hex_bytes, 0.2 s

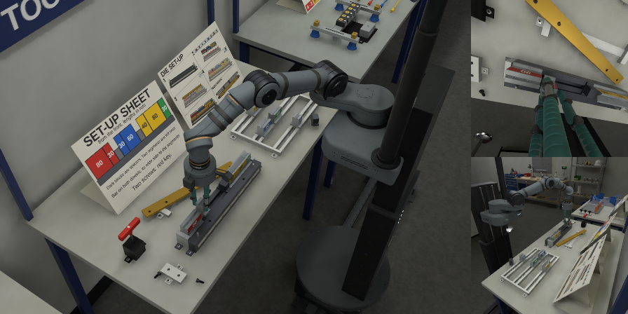R -105 1331 1034, 0 100 1, -47 -1 89, 35. Base. Camera 2295, 0 73 68, 100 0 0

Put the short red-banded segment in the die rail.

800800800800800800CE6800800800
